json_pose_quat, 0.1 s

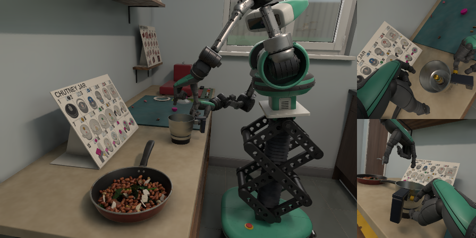R 393 218 881, 25 72 -65, 74 29 61, 11, tips 15 29 124, 15 65 125, 6 44 74, -10 40 66, -21 39 60. L 432 337 983, 1 1 -100, -90 43 -1, 60, tips 15 4 124, 15 -98 125, 7 -43 74, -10 -40 66, -21 -40 60. Base. Camera 300 1293 1244, 15 -94 -32, -98 -17 3
{"right": {"position": [0.393, 0.218, 0.881], "rotation": [0.067, -0.430, -0.799, -0.415], "gripper": 0.011, "thumb": [0.015, 0.029, 0.124], "index": [0.015, 0.065, 0.125], "middle": [0.006, 0.044, 0.074], "ring": [-0.010, 0.040, 0.066], "little": [-0.021, 0.039, 0.060]}, "left": {"position": [0.432, 0.337, 0.983], "rotation": [0.008, -0.534, 0.845, 0.002], "gripper": 0.060, "thumb": [0.015, 0.004, 0.124], "index": [0.015, -0.098, 0.125], "middle": [0.007, -0.043, 0.074], "ring": [-0.010, -0.040, 0.066], "little": [-0.021, -0.040, 0.060]}, "base": [0.000, 0.000, 0.000]}

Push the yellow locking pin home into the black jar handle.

{"right": {"position": [0.391, 0.223, 0.881], "index": [0.015, 0.064, 0.125], "ring": [-0.010, 0.040, 0.065]}, "left": {"position": [0.432, 0.336, 0.983], "rotation": [0.009, -0.535, 0.845, 0.003], "thumb": [0.015, 0.005, 0.124], "middle": [0.007, -0.043, 0.073], "ring": [-0.010, -0.041, 0.066], "little": [-0.022, -0.040, 0.059]}}
